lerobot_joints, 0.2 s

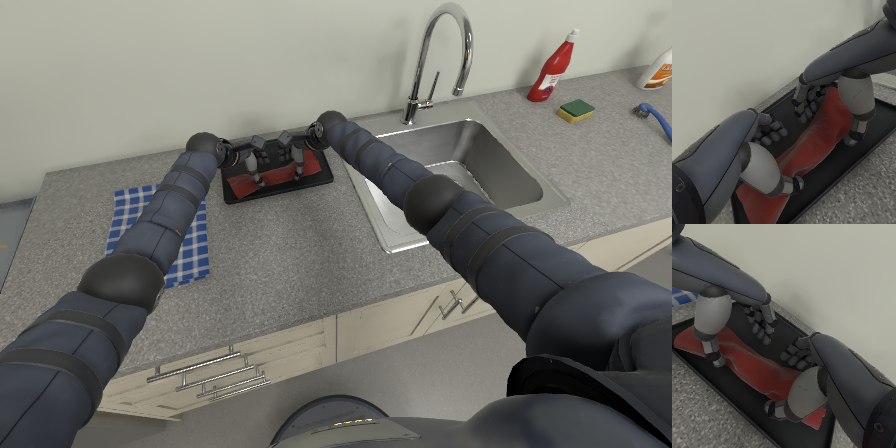R joints 61 4 -49 32 59 -41 -1, 751 -44 35, 0 27 -96, 95 30 8, 64, tips 15 7 124, 21 86 125, 4 86 125, -12 87 122, -28 89 109. L joints 55 1 -34 38 38 -44 8, 749 32 37, 3 -27 -96, -97 21 -9, 65, tips 15 -7 124, 21 -86 125, 4 -87 125, -12 -87 122, -28 -89 109. Torso joints 825. Base. Head -14 54. Camera 121 -18 616, 57 -14 -81, -24 -97 0
{"right_j1.pos": 60.7, "right_j2.pos": 3.9, "right_j3.pos": -48.9, "right_j4.pos": 31.6, "right_j5.pos": 59.1, "right_j6.pos": -40.5, "right_j7.pos": -1.4, "right_grip.pos": 67, "right_thumb_x.pos": 15.0, "right_thumb_y.pos": 6.8, "right_thumb_z.pos": 124.2, "right_index_x.pos": 21.3, "right_index_y.pos": 86.4, "right_index_z.pos": 125.3, "right_middle_x.pos": 4.1, "right_middle_y.pos": 86.1, "right_middle_z.pos": 125.1, "right_ring_x.pos": -12.1, "right_ring_y.pos": 86.9, "right_ring_z.pos": 121.6, "right_little_x.pos": -27.5, "right_little_y.pos": 88.6, "right_little_z.pos": 109.4, "left_j1.pos": 55.1, "left_j2.pos": 0.6, "left_j3.pos": -34.1, "left_j4.pos": 38.1, "left_j5.pos": 37.6, "left_j6.pos": -44.3, "left_j7.pos": 7.5, "left_grip.pos": 67, "left_thumb_x.pos": 15.0, "left_thumb_y.pos": -6.8, "left_thumb_z.pos": 124.4, "left_index_x.pos": 20.9, "left_index_y.pos": -86.4, "left_index_z.pos": 125.5, "left_middle_x.pos": 3.7, "left_middle_y.pos": -86.6, "left_middle_z.pos": 125.0, "left_ring_x.pos": -12.5, "left_ring_y.pos": -86.6, "left_ring_z.pos": 121.6, "left_little_x.pos": -27.7, "left_little_y.pos": -89.0, "left_little_z.pos": 109.0, "t1.pos": 824.8, "forward.pos": 0.0, "left.pos": 0.0, "turn_left.pos": 0.0, "pan.pos": -13.9, "tilt.pos": 54.1}

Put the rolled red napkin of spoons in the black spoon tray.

{"right_j1.pos": 60.2, "right_j2.pos": 6.3, "right_j3.pos": -49.7, "right_j4.pos": 38.1, "right_j5.pos": 56.8, "right_j6.pos": -43.3, "right_j7.pos": 3.5, "right_grip.pos": 67, "right_thumb_x.pos": 15.1, "right_thumb_y.pos": 6.3, "right_thumb_z.pos": 123.9, "right_index_x.pos": 21.0, "right_index_y.pos": 86.2, "right_index_z.pos": 125.6, "right_middle_x.pos": 4.3, "right_middle_y.pos": 86.8, "right_middle_z.pos": 125.5, "right_ring_x.pos": -12.3, "right_ring_y.pos": 87.6, "right_ring_z.pos": 121.2, "right_little_x.pos": -27.7, "right_little_y.pos": 89.7, "right_little_z.pos": 109.4, "left_j1.pos": 54.3, "left_j2.pos": 2.1, "left_j3.pos": -34.2, "left_j4.pos": 43.5, "left_j5.pos": 36.3, "left_j6.pos": -47.8, "left_j7.pos": 10.3, "left_grip.pos": 67, "left_thumb_x.pos": 14.9, "left_thumb_y.pos": -7.2, "left_thumb_z.pos": 123.8, "left_index_x.pos": 21.0, "left_index_y.pos": -86.6, "left_index_z.pos": 125.5, "left_middle_x.pos": 3.7, "left_middle_y.pos": -86.2, "left_middle_z.pos": 125.0, "left_ring_x.pos": -12.6, "left_ring_y.pos": -86.6, "left_ring_z.pos": 121.5, "left_little_x.pos": -27.7, "left_little_y.pos": -89.0, "left_little_z.pos": 109.0, "t1.pos": 824.8, "forward.pos": 0.0, "left.pos": 0.0, "turn_left.pos": 0.0, "pan.pos": -13.8, "tilt.pos": 54.1}
